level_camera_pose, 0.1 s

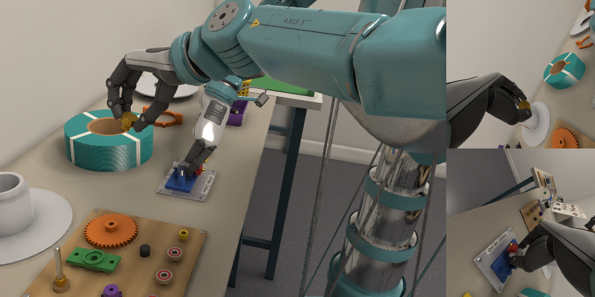R -26 407 696, -38 92 13, -12 10 -99, 6, tips 16 32 124, 15 62 125, 6 45 63. L -112 252 559, -37 93 7, 75 34 -57, 18, tips 16 -30 124, 21 -63 125, 4 -62 125. Base. Camera 450, 4 46 88, 100 -9 0
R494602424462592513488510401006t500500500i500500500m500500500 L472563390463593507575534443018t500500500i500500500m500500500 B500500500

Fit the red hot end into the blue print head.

R493603424463591519487515402000t503534484i507466483 L472563390463593507575534443003t501488497i500508497m500505498
